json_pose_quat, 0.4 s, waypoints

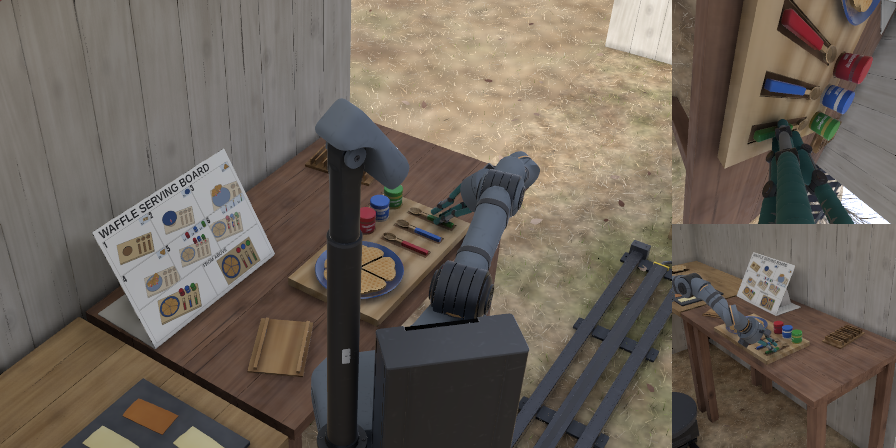R 743 -236 47, 47 48 -74, -36 87 34, 16. Base. Camera -1082 364 1468, 78 -14 -61, -17 -98 0
{"arm": {"position": [0.743, -0.236, 0.047], "rotation": [0.287, -0.126, 0.923, 0.222], "gripper": 0.016}, "base": [0.000, 0.000, 0.000]}

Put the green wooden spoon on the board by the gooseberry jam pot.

{"arm": {"position": [0.743, -0.236, 0.046], "gripper": 0.031}}
